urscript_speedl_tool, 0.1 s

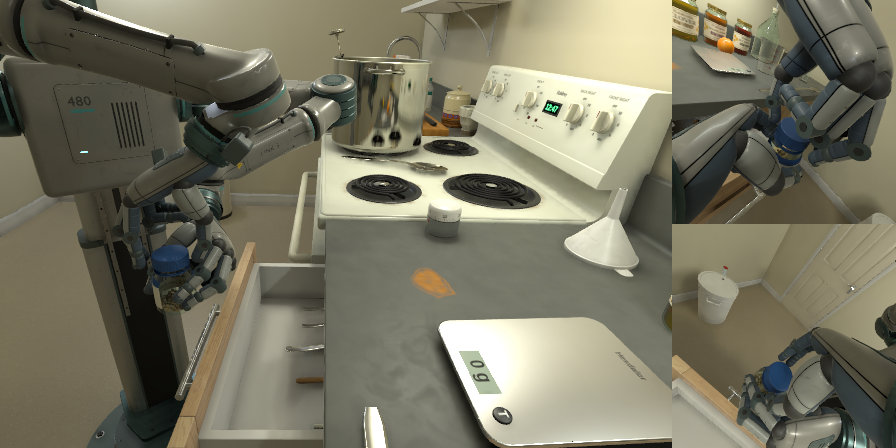R -197 246 408, -1 100 -2, -99 -1 -17, 51, tips 15 15 122, 24 81 123, 7 81 123, -9 31 78, -18 32 70. L -196 294 397, -38 47 -80, -91 -2 42, 36, tips 17 -19 122, 24 -69 123, 6 -71 121, -8 -28 64, -17 -31 56. Camera 489, 1 44 90, 100 -3 0

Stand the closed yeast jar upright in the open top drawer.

speedl(in_tool([0.012, -0.003, 0.001, 0.03, 0.01, -1.83]), a=5) # right
rq_move(107) # right
set_thumb([0.000, 0.000, 0.000]) # right
set_index([0.000, 0.000, 0.000]) # right
set_middle([0.000, 0.000, 0.000]) # right
set_ring([0.000, 0.000, 0.000]) # right
set_little([0.000, 0.000, 0.000]) # right
speedl(in_tool([0.000, 0.000, 0.000, 0.00, 0.00, 0.00]), a=5) # left
rq_move(196) # left
set_thumb([0.000, 0.000, 0.000]) # left
set_index([0.000, 0.000, 0.000]) # left
set_middle([0.000, 0.000, 0.000]) # left
set_ring([0.000, 0.000, 0.000]) # left
set_little([0.000, 0.000, 0.000]) # left
